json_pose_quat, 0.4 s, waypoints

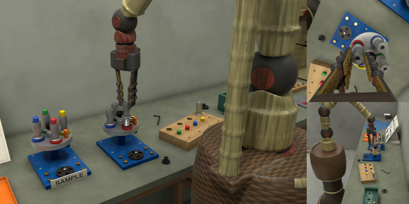R 480 165 209, 0 0 -100, 82 57 0, 26. Base. Camera -416 675 618, 76 -53 -37, -57 -82 1
{"arm": {"position": [0.480, 0.165, 0.209], "rotation": [0.001, 0.466, 0.885, 0.001], "gripper": 0.026}, "base": [0.000, 0.000, 0.000]}

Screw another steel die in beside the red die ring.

{"arm": {"position": [0.480, 0.165, 0.197], "rotation": [-0.001, 0.468, 0.884, 0.000], "gripper": 0.000}, "base": [0.000, 0.001, 0.001]}
